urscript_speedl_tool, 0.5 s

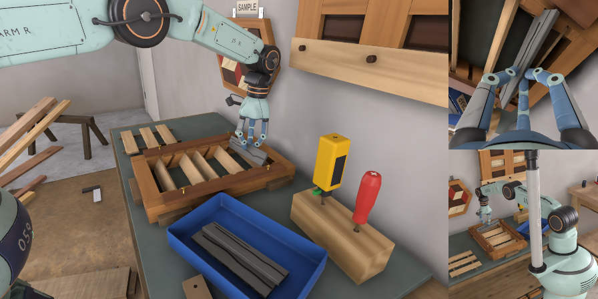R 79 356 703, -9 99 -6, 90 11 43, 10, tips 0 -17 150, 9 6 146, -9 6 146. Base. Camera 1207, 0 47 88, 100 0 0

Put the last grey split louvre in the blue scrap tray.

speedl(in_tool([0.000, -0.007, -0.078, 0.00, 0.00, 0.00]), a=5)
rq_move(241)
set_thumb([0.000, 0.003, -0.001])
set_index([0.013, 0.013, 0.007])
set_middle([-0.021, 0.016, 0.007])
set_base([0.000, 0.000, 0.000])
